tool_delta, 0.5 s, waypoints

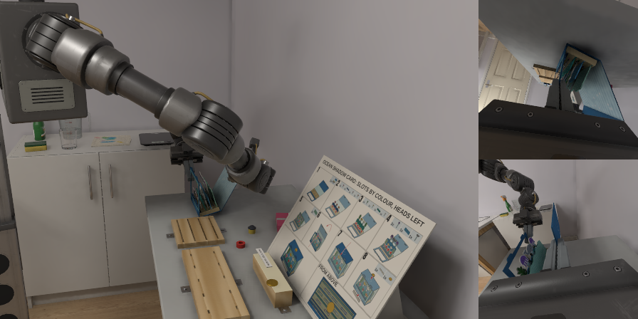R 4 444 1339, -26 17 95, 96 -7 27, 1. L -156 519 1447, 22 57 -79, 96 0 27, 1. Base. Camera 602, 0 30 95, 100 -1 0

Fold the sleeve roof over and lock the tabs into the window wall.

R493480501495500465499 L501500501500500500499 B500500500
